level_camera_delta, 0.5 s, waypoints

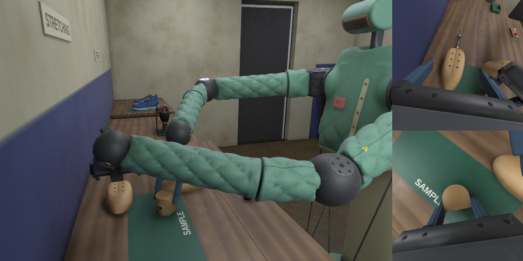R -98 420 753, -19 88 -44, -92 0 39, 54. L -238 336 750, -20 63 75, 97 0 26, 110. Base. Camera 460, 0 26 97, 100 1 0

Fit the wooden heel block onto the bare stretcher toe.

R502490502500500500490 L495506512 B500500500
